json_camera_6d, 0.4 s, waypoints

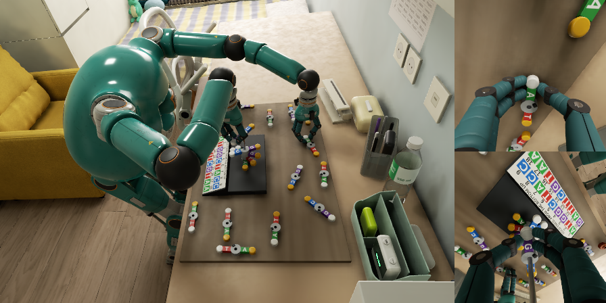R 22 -44 998, 15 62 77, -73 -45 51, 11, tips 0 -18 145, 12 10 146, -12 9 146. L 299 -55 1164, 13 77 62, 95 -27 14, 14, tips 0 18 146, 12 -13 147, -12 -13 147. Base. Camera 1588, -13 -71 -69
{"right": {"position": [0.022, -0.044, 0.998], "rotation": [-0.665, 0.640, -0.384, -0.731, -0.453, 0.510], "gripper": 0.011, "thumb": [0.000, -0.018, 0.145], "index": [0.012, 0.010, 0.146], "middle": [-0.012, 0.009, 0.146]}, "left": {"position": [0.299, -0.055, 1.164], "rotation": [-0.272, -0.578, 0.769, 0.954, -0.268, 0.136], "gripper": 0.014, "thumb": [0.000, 0.018, 0.146], "index": [0.012, -0.013, 0.147], "middle": [-0.012, -0.013, 0.147]}, "base": [0.000, 0.000, 0.000]}

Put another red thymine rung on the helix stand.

{"right": {"position": [0.030, -0.003, 1.036], "rotation": [-0.640, 0.653, -0.404, -0.754, -0.433, 0.494], "gripper": 0.000, "thumb": [0.000, -0.002, 0.139], "index": [0.012, -0.004, 0.140], "middle": [-0.012, -0.001, 0.142]}, "left": {"position": [0.297, -0.052, 1.166], "rotation": [-0.272, -0.579, 0.769, 0.955, -0.260, 0.142], "gripper": 0.000, "thumb": [0.000, 0.001, 0.139], "index": [0.012, -0.001, 0.142], "middle": [-0.012, -0.001, 0.142]}, "base": [0.000, 0.000, 0.000]}
